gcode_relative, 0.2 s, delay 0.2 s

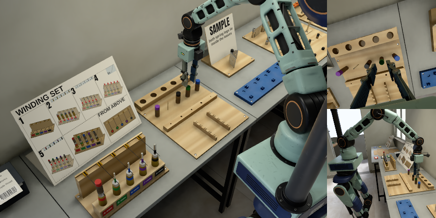R 601 -45 102, 0 0 -100, 17 -99 0, 36. Base. Camera -303 677 1049, 60 -39 -70, -54 -84 1

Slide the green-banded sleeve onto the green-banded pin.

G91 G1 X-0.1 Y-0.2 Z-3.2
